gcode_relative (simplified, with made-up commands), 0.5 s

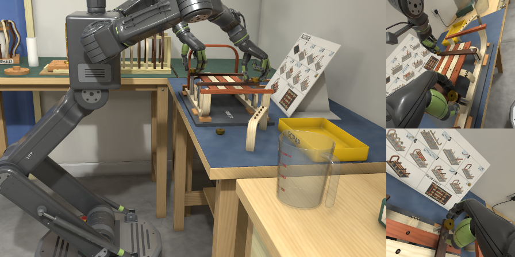R 570 -115 975, 0 0 -100, 98 -19 0, 33, tips 15 23 124, 24 71 125, 7 71 125, -10 40 66, -21 39 60. L 374 53 975, 0 1 -100, -76 65 0, 33, tips 15 -23 124, 23 -71 126, 6 -70 125, -10 -40 66, -21 -39 59. Base. Camera 108 -1483 1264, 17 93 -33, 99 -17 4

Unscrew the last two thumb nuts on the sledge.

T1 G91 G1 X1.5 Y0.7 Z0.4 A0.0 B-0.2 C-41.2 S32.6
T2 G91 G1 X0.9 Y-0.9 Z0.5 A-0.5 B0.2 C-41.3 S32.8
